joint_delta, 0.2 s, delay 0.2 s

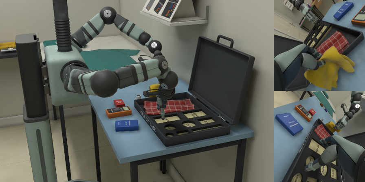R joints 162 75 26 110 61 -42 -126, 387 -328 899, -1 1 -100, 24 97 0, 81, tips 12 -11 103, 17 87 105, 4 89 105, -10 90 102. L joints 132 3 27 88 -17 -34 -64, 506 -33 896, 4 -1 -100, -2 100 -1, 2, tips 12 -32 103, 17 -47 105, 4 -47 105, -11 -43 103. Torso joints 612. Base. Camera -72 -1476 1484, 28 89 -37, 95 -31 -2

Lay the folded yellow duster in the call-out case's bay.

Rt500500500i500501499m500500500r500500500 L450445519455511531518498t503483493i500511496m500504498r501501499 B500500500
